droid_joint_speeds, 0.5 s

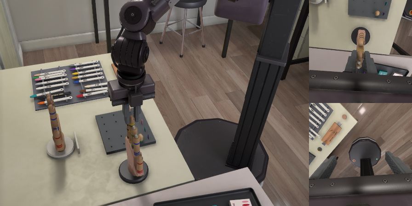R joints 155 -5 -135 97 -28 59 -161, 442 35 1144, 0 0 -100, 0 -100 0, 110. L joints 12 135 -64 99 -37 36 -142, 202 659 999, 1 1 -100, -74 -67 -1, 16. Torso joints 739. Base. Camera -82 1253 1626, 26 -71 -66, -93 -37 3

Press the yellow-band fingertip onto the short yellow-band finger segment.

[-0.01, -0.02, 0.00, -0.02, 0.00, 0.01, 0.00, 0.00, -0.02, -0.06, -0.01, -0.03, 0.02, -0.04, 0.00, 1.00, -0.001, 0.000, 0.000, 0.000]
